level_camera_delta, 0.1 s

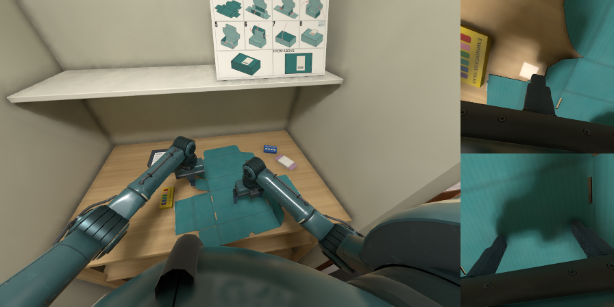R 76 592 359, -2 100 7, 96 0 28, 100. L -163 550 405, -3 100 1, 95 2 32, 0. Base. Head -14 43. Camera 608, 0 68 73, 100 0 0

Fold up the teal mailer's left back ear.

R500515499500499500501 L527494509506501500500 B500500500
